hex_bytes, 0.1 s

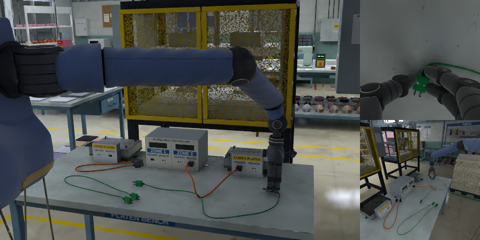R 366 674 1518, -6 100 -7, -16 -8 -98, 14, tips 0 -17 177, 15 17 180, -15 21 178. Base. Camera 700, -1 24 97, 100 3 0

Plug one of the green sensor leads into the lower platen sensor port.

7FA80B774800800800FFF800800800800800800800800800800800800
